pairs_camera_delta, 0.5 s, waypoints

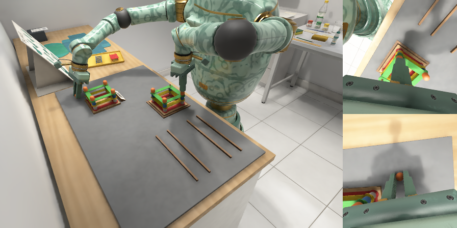R -440 -90 957, -26 88 39, -67 -46 58, 17. L 47 -106 843, 2 78 62, -53 54 -65, 0. Base. Camera 550, -2 -78 -63

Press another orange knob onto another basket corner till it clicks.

R: position x=-1 y=+0 z=+0 grip=-9 | L: position x=+1 y=-7 z=-6 rotation rx=+0.1 ry=+0.2 rz=-0.1 | base forward=+0 left=+0 turn_left=+0.0
